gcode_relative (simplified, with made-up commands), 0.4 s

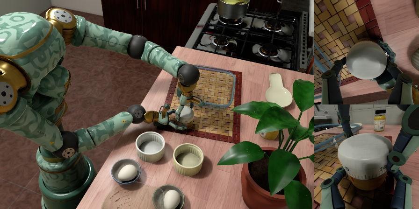R 460 147 24, 89 36 -29, 37 -93 0, 59, tips 0 -35 97, 0 36 97. L 463 147 57, 0 0 -100, -44 -90 0, 60, tips 0 35 97, 0 -35 97. Camera 546 -549 776, -18 69 -70, 97 26 1

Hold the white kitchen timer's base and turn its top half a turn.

T1 G91 G1 X0.0 Y0.0 Z0.0 A0.0 B0.0 C0.0 S43.2
T1 M100 (thumb) 0.0 22.4 -16.7
T1 M100 (index) 0.0 -19.4 -28.5
T2 G91 G1 X-0.4 Y0.2 Z-0.1 A-0.1 B0.1 C-9.2 S43.6
T2 M100 (thumb) 0.0 -21.7 -16.7
T2 M100 (index) 0.0 19.2 -28.4
